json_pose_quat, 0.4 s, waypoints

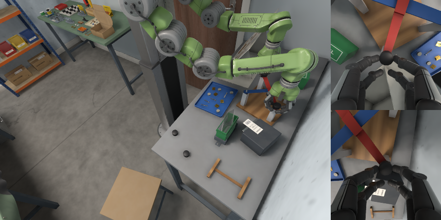R 566 6 135, 1 0 -100, 100 4 1, 27, tips 18 -22 147, 18 21 147, -18 11 144, -18 -11 144. L 424 207 134, 0 0 -100, -63 -78 0, 27, tips 18 22 147, 18 -21 147, -18 -13 145, -18 12 145. Base. Camera 601 -597 817, -51 36 -78, 74 65 -18
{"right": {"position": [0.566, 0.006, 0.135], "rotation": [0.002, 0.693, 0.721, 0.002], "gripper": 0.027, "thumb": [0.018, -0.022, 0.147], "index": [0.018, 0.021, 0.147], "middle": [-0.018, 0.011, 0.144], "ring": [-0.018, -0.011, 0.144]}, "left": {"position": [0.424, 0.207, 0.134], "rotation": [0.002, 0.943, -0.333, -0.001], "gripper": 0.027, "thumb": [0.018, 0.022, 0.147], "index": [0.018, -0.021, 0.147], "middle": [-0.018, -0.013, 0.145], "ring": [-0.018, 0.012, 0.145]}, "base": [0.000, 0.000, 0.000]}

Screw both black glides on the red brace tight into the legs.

{"right": {"position": [0.566, 0.006, 0.136], "rotation": [0.002, 0.692, 0.722, 0.001], "thumb": [0.018, -0.023, 0.147], "index": [0.018, 0.022, 0.147], "middle": [-0.018, 0.012, 0.145], "ring": [-0.018, -0.012, 0.144]}, "left": {"position": [0.424, 0.208, 0.136], "rotation": [0.001, 0.944, -0.330, -0.002], "thumb": [0.018, 0.024, 0.147], "index": [0.018, -0.022, 0.147]}}
